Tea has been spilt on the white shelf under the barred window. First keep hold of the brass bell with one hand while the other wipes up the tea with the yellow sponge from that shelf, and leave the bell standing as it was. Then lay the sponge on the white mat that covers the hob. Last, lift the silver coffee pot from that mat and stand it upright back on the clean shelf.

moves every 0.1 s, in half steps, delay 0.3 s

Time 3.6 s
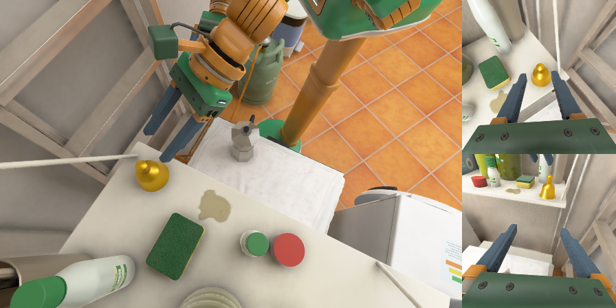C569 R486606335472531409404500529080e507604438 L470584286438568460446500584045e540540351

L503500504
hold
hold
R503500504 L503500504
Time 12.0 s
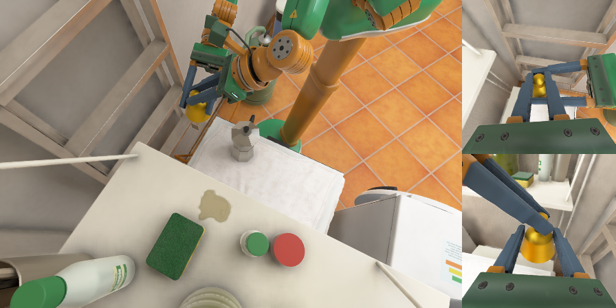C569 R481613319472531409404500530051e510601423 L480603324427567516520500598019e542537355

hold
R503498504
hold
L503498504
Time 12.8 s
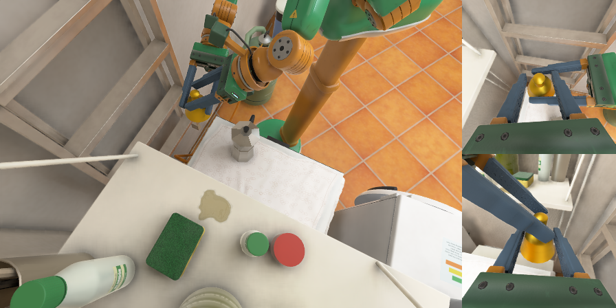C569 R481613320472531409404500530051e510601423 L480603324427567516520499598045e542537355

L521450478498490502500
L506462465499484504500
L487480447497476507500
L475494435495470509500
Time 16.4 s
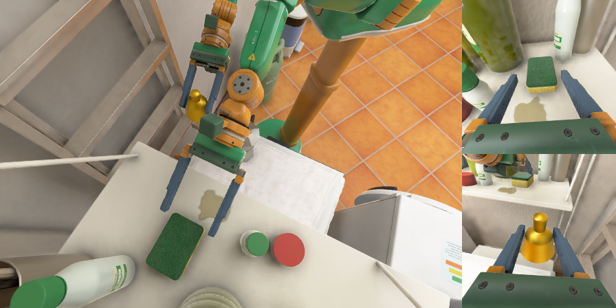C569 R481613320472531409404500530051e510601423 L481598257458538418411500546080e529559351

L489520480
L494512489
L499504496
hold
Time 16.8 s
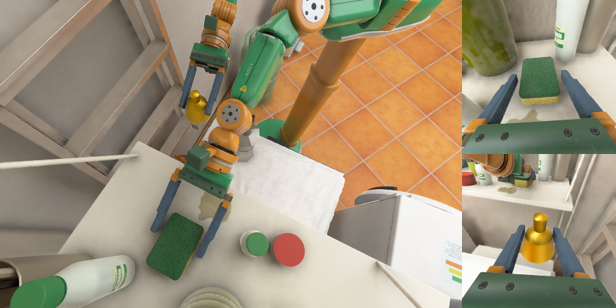C569 R481613319472531409404500530051e510601423 L476605249456538418412500547080e531565339

hold
L505500507500502502460
hold
L505500505500500500500
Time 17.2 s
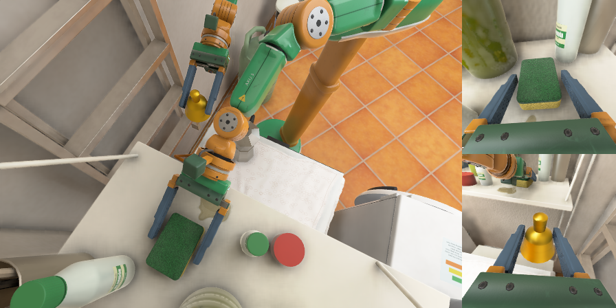C569 R481613320472531409404500530051e510601424 L475606247456537418412500547080e532568334

hold
hold
hold
L505502503500500500497
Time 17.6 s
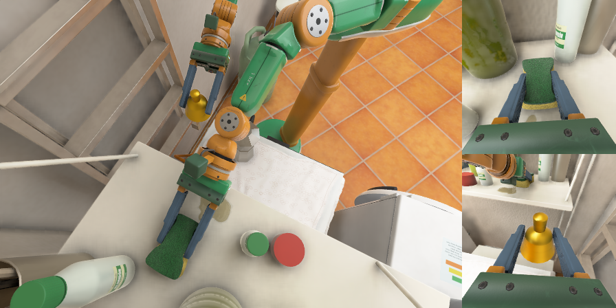C569 R481613320472531409404500530051e510601424 L475606247455537419412499548042e532568335

hold
hold
hold
hold
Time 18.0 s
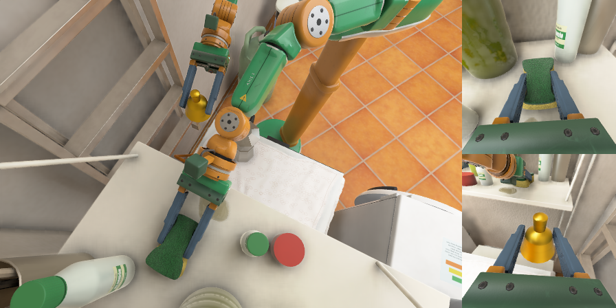C569 R481613320472531409404500530051e510601423 L475606247455537419412499548041e532568334

L508502511
L514504522500504498500
L520504537500508498500
L529502552500512500500
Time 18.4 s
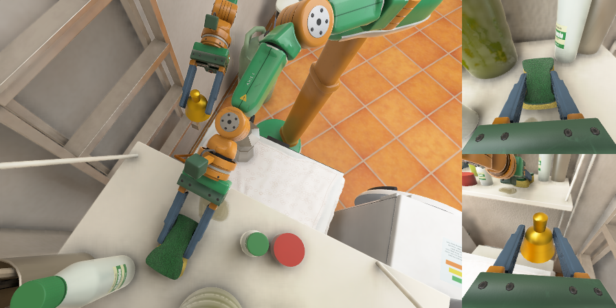C569 R481613320472531409404500530051e510601423 L475606247455537419412499548041e532568334

L532500562500514500500
L534502561500514500500
L534504557500514500500
L533506555500514500500
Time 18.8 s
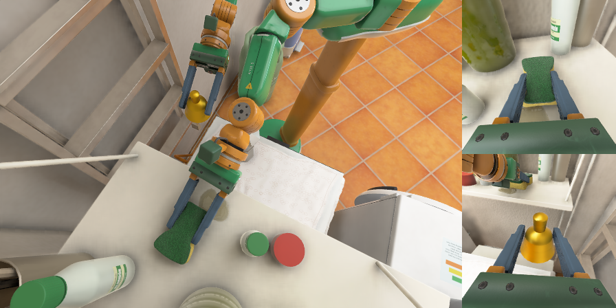C569 R481613319472531409404500530051e510601424 L479606255450537422416499554041e528570346

L539506542502512498500
L550506518502508498500
L549504490
L535504466
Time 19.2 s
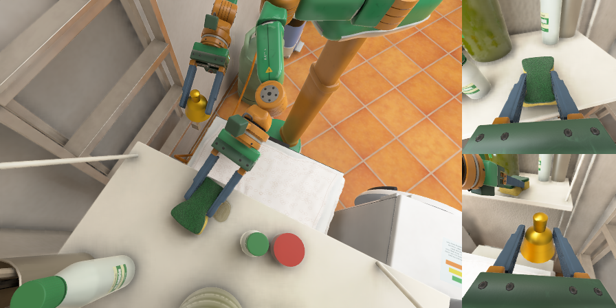C569 R481613320472531409404500530051e510601423 L486606266441537428422499563041e526574359

L509504458
L480506467500500500500
L462506490
L456506517
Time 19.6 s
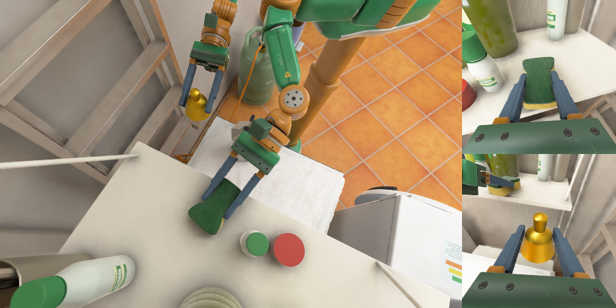C569 R481613320472531409404500530051e510601423 L493606263440537429424499565041e526573356

L472506537
L502504548
L528504538
L546504509
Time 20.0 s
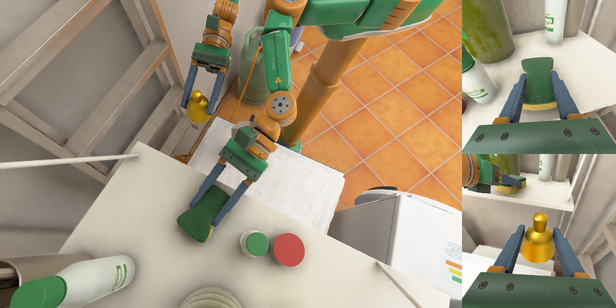C569 R482613319472531409404500530051e510601423 L486607262440537429424499565041e527574354

L539504479
L516504461
L488504451502496498500
L470506450500494498500
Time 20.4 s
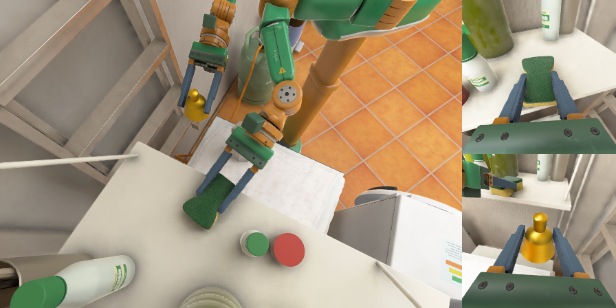C569 R480613320472531409405500530051e510601424 L491606267439536430424499565041e526574359

R498502498 L456508456500490500500
L451508463500484500500
L455504471500484500500
R500500498 L464504478500488500500
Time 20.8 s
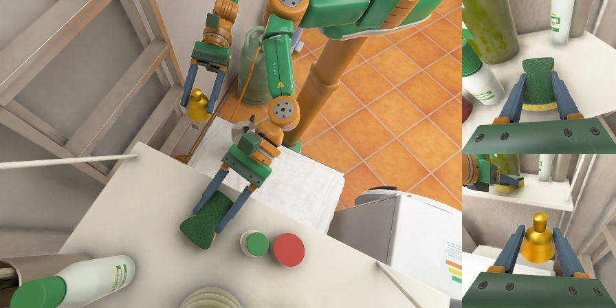C569 R482613320472531409404500529051e510601423 L488607257442537428422500563041e527574351

L477504485500492500500
L489504494
hold
R500500502
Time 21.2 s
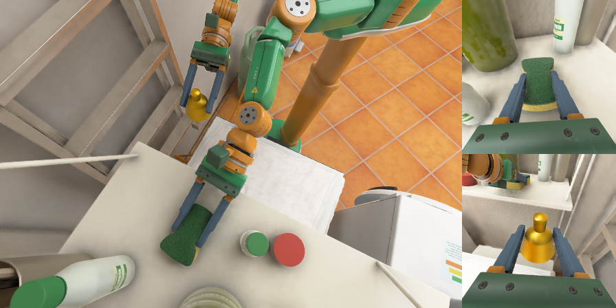C569 R481613320472531409405500530051e510601423 L480607252450537422416500554041e528573344

hold
L500500500500500500537
hold
hold
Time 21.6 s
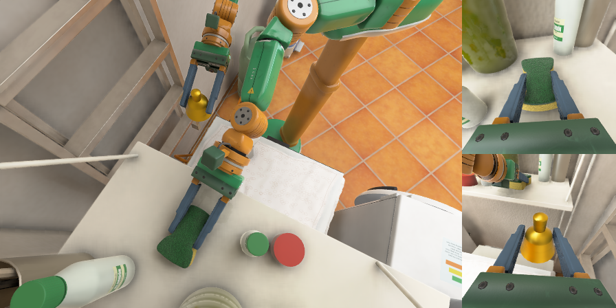C569 R482613320472531409404500530051e510601423 L479607251450537422416500553041e529572343

hold
L505496507
hold
R505498507 L508494511
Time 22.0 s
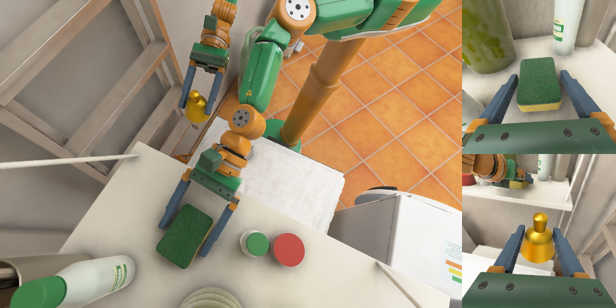C569 R481613319472531409404500530051e510601423 L478607250450538422416500553078e529572343

L510490511
L511476520500502500500
L518456536500504500500
L518456536e501458530
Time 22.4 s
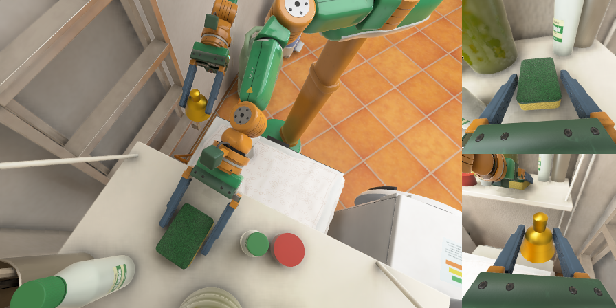C569 R481613320472531409404500530051e510601424 L479606251450537422415500553078e528572344

L510476523e505462505
Le506474489
L501500506502502498467
L496488523503512495500
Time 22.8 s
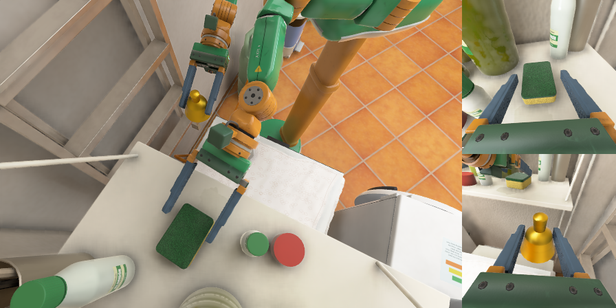C569 R481613320472531409404500530051e510602424 L481598257449537423417500555078e528566351

L487474545503524493500e512460510
L479470558503532491500e513458508
L475474561505534491500e514462500
L473480561505536491500e515466495
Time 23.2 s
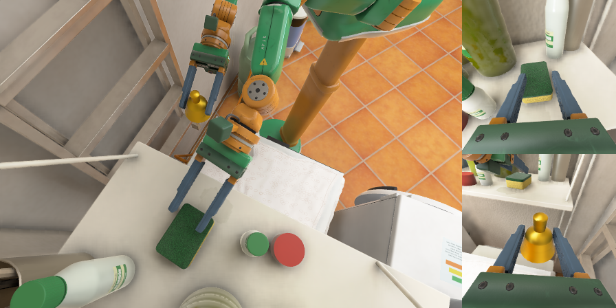C569 R481613319472531409404500530051e510601423 L480597260445539426420501560045e529560351

L475484559504538489500e515472493
L483488559506538489500
L492490564507538491500
L501494571505538491500e514474500
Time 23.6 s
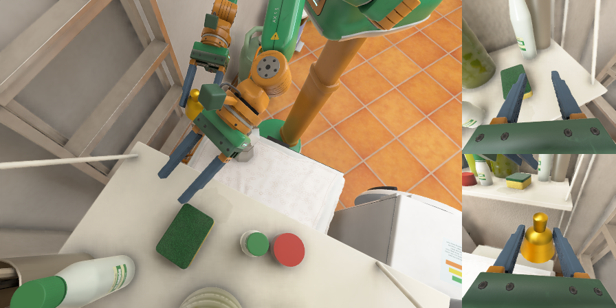C569 R481613320472531409404500530051e510601424 L475591272431545443438504578045e532551353

L508496574504538489500e518472499
L517500578506538489500
L527504579506538489500
L534508582504538489500
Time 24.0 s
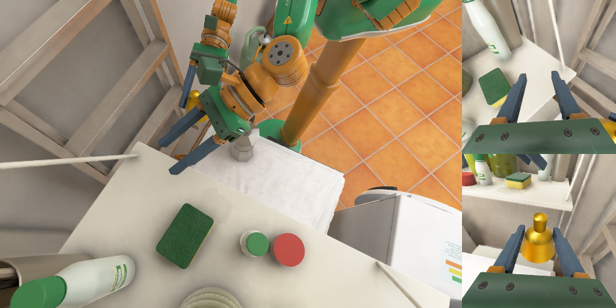C569 R481613319472531409404500530051e510601424 L473590286423553465462505592045e535545354

L536510581506538489500
L536510581506538489500
L538510581506538489500
L532510572505532491500
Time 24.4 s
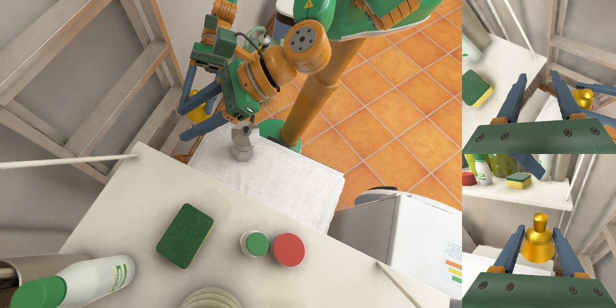C569 R481613320472531409404500530051e510601424 L479591302421560488488504599045e539540356

L522514561505526491500
L503526546503520493500
L487536531501512496500e489512492
L477538518502506498500
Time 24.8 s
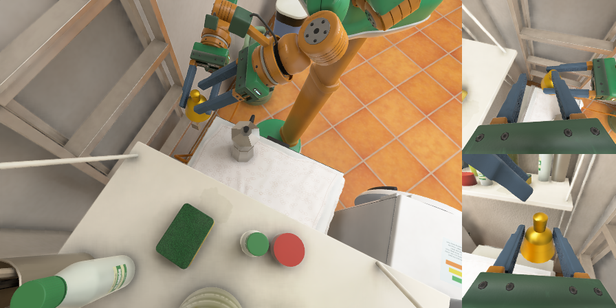C569 R481613320472531409404500530051e510601423 L486593317425565509513501599045e541537359

L476534512
L479526509
L487518508
L495510507
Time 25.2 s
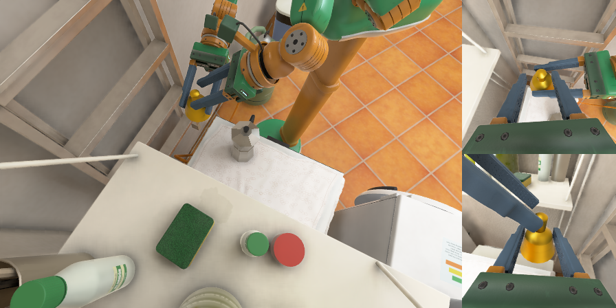C569 R481613320472531409404500530051e510601423 L482601323427567516521499598045e539539359

hold
hold
L502498502500500500460
L502500502500500500460
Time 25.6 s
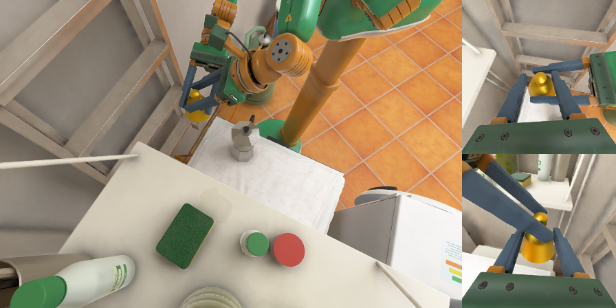C569 R481613320472531409404500530051e510601423 L479604324427567516521499598045e537542358

L502500502500500500460
L503500504500500500476
R503498504500500500490
R503498506498500500490
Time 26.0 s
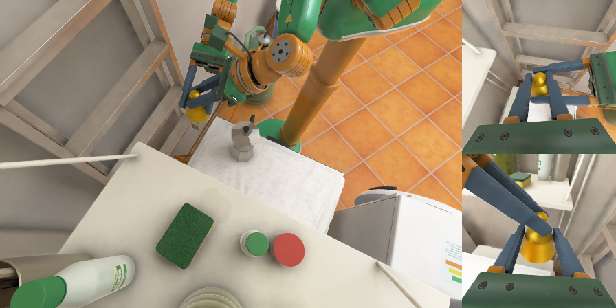C569 R481613320472531409404500529049e510601423 L479604323427567516521499598020e537542358

R503498504498500500490
hold
hold
hold
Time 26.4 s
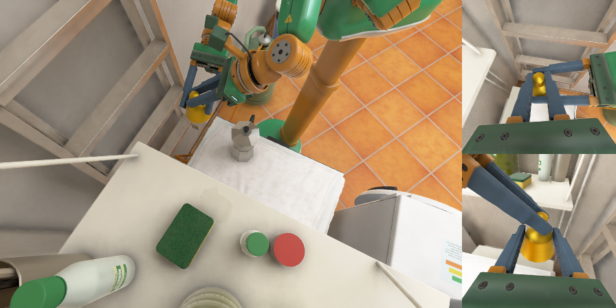C569 R481613320472531409404500529049e510601423 L479604323427567516521499598019e537542358

hold
R503498506500500500531 L503498504
hold
R503498504
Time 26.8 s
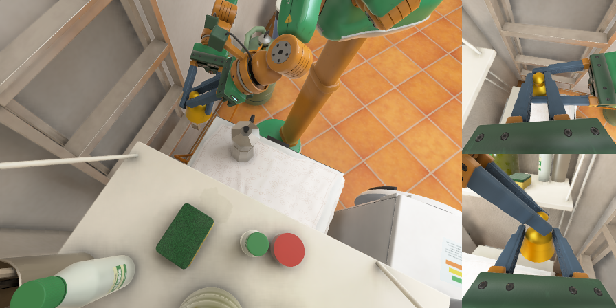C569 R481613319472530409404500529049e510602423 L479604323427567516521499598019e537542358

hold
R504498510
R507494519
R512488535
